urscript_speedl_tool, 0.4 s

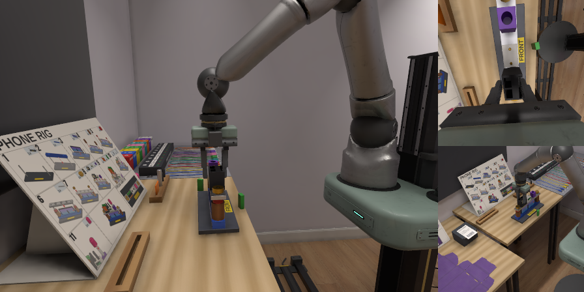R -13 193 600, 0 100 0, 100 0 9, 39. Base. Camera 1129, 0 20 98, 100 1 0

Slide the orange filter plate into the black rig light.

speedl(in_tool([0.030, -0.031, -0.094, 0.00, 0.00, 0.02]), a=5)
rq_move(182)
set_base([0.000, 0.000, 0.000])
